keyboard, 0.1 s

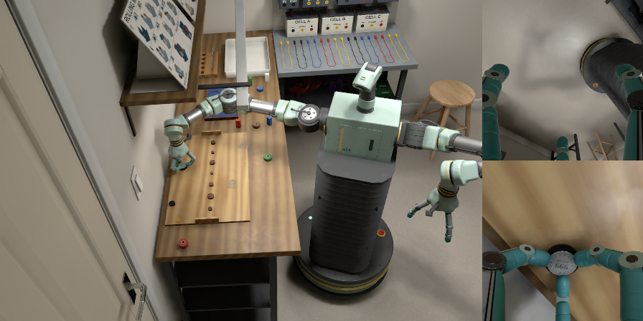R -371 1432 1417, 0 100 0, 50 0 -86, 31, tips 0 -25 133, 21 12 133, -19 11 133. L 596 1238 907, 0 100 0, -95 0 32, 142, tips 0 82 147, 71 -41 147, -71 -41 147. Base. Camera 1451, -5 71 71, 100 6 0

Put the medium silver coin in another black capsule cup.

R> r1 thumb 0 -2 1 index 2 2 0 middle -2 1 1
